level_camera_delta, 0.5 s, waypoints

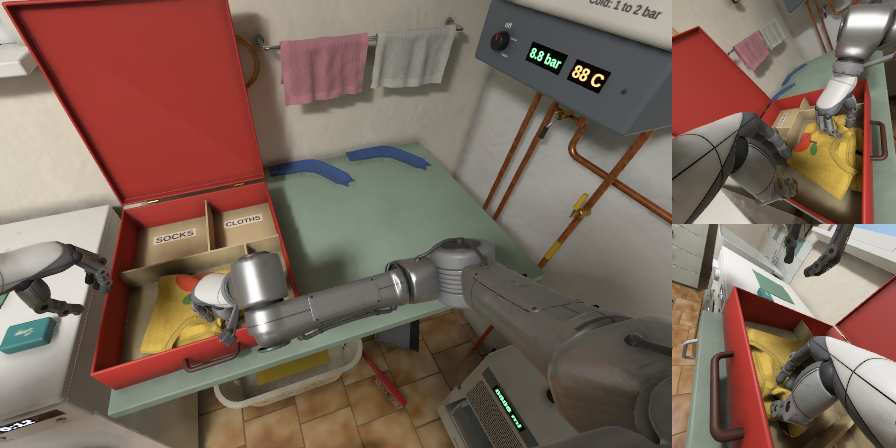R -239 599 306, -8 100 3, -91 -8 40, 25, tips 15 30 134, 24 71 135, 6 71 135, -11 71 131. L -412 455 271, 4 100 7, -44 8 -90, 28, tips 15 -28 134, 25 -73 135, 6 -72 135, -11 -73 131. Base. Head -12 46. Camera 648, 0 72 69, 100 0 0

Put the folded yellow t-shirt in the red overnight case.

R502439512498480496500t500500500i500500500m500500500r500499500 L500500500500500500499t500500500i500500500m500499500r500500500 B500500500
